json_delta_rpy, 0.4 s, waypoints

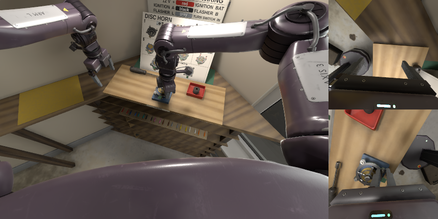R 507 -53 77, 0 0 -100, -99 -13 0, 16. L 625 248 114, 0 0 -100, 92 -40 0, 110. Base. Camera 124 -5 590, 50 -5 -86, -9 -100 0

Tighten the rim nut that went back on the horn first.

{"right": {"position": {"x": -10.1, "y": -13.8, "z": 47.6}, "rotation": {"roll": 0.0, "pitch": -0.2, "yaw": 0.0}, "grip": 0.51}, "left": {"position": {"x": 0.0, "y": 0.1, "z": 0.0}}}
